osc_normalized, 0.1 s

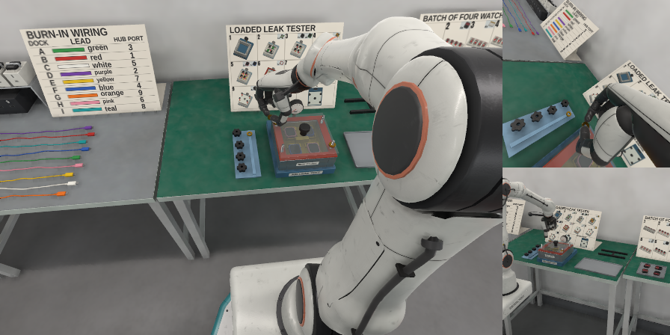R 594 26 131, 2 1 -100, 87 49 2, 4, tips 25 48 155, 25 83 157, 9 64 89, -14 60 80, -31 59 72. Base. Head -6 54. Camera 14 149 673, 59 -6 -81, -10 -99 0

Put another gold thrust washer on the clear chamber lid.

[0.009, -0.162, 0.049, 0.000, 0.000, 0.000, 1.00, 0.000, 0.000, 0.000, 0.000, 0.000, 0.000, 0.000, 0.000, 0.000, 0.000, 0.000, 0.000, 0.000, 0.000, 0.000, 0.000, 0.000, 0.000, 0.000, 0.000]
